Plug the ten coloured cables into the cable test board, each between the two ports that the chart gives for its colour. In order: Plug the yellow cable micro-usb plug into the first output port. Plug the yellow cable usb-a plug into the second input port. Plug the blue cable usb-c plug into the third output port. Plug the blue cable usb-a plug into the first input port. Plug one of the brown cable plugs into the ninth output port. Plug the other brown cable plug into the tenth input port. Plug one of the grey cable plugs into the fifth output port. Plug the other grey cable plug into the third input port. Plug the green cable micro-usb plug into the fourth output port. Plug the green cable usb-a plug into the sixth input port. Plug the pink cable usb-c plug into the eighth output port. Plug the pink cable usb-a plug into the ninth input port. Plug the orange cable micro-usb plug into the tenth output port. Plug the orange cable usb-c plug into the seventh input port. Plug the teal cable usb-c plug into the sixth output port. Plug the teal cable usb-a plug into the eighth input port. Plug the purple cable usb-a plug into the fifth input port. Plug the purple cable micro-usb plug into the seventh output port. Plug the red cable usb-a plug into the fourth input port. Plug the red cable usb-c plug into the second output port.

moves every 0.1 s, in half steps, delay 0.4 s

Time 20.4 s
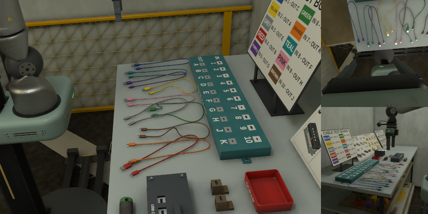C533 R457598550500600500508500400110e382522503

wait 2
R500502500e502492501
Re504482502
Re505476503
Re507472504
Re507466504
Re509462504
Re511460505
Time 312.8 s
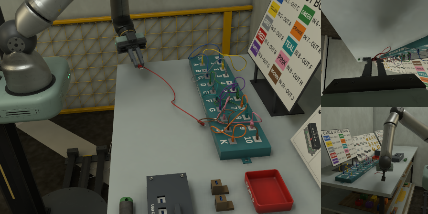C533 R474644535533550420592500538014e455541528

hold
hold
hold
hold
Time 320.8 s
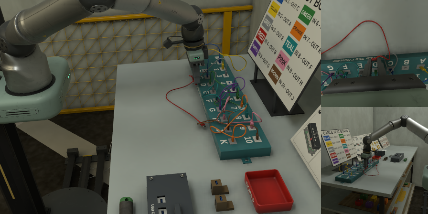C533 R524650518508600501492500600015e458554464

hold
hold
R502496501501500498490
R500490500
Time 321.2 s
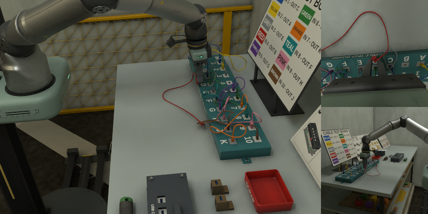C533 R526650518508600501492500600014e459555464

R497476501
R497460501e487482496
R502438501e484478497
R511424501498500499500e485474504
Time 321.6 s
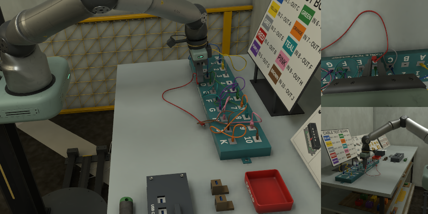C533 R526649518508600501492500600014e459554464

R532434502496500498500
R555454505495500497500
R581480508492500494500
R596500509490500493500
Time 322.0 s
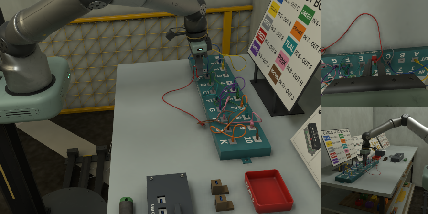C533 R527636518509600501492500600014e455549464

R592518507490500493500
R577530507492502494500
R549546504494502495500
R526560502497500496500e521542512
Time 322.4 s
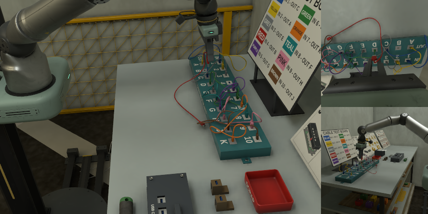C533 R540630520512599496492505600014e462553474

R510558498e513534497
R503548499
R499536502
R499522502
